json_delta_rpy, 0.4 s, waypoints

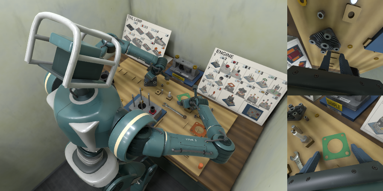R 539 -153 31, 40 57 -72, 82 -57 0, 93. L 502 121 87, 0 50 -87, -100 0 0, 25. Base. Camera -129 -464 947, 45 46 -77, 66 -75 -7

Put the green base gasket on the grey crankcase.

{"right": {"position": {"x": 0.9, "y": 0.2, "z": -1.0}, "rotation": {"roll": -0.1, "pitch": 0.0, "yaw": 0.0}, "grip": 0.77}, "left": {"position": {"x": 0.1, "y": 0.0, "z": 0.0}}, "base": {"forward": -0.1, "left": 0.0, "turn_left": 0.0}}
